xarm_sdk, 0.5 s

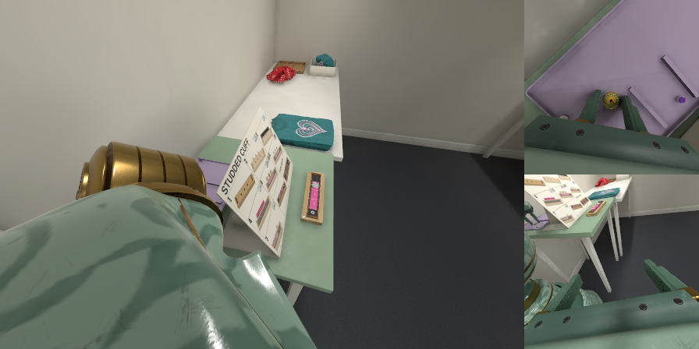R 276 -215 70, 42 81 -42, 89 -45 3, 110. L 88 557 19, 6 33 -94, 98 -19 -1, 38. Base. Head 60 45. Camera 109 71 569, 35 62 -70, 87 -50 0
right.set_servo_cartesian([276.2, -215.1, 70.5, 175.7, -65.1, 67.3])
right.set_gripper_position(850)
left.set_servo_cartesian([87.9, 556.6, 18.7, -179.6, -19.3, 78.9])
left.set_gripper_position(293)
base.move(0.0, 0.0, 0.0)
head.move(60.1, 44.6)

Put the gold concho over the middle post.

left.set_servo_cartesian([87.8, 556.5, 18.5, -179.6, -19.3, 78.9])
left.set_gripper_position(186)
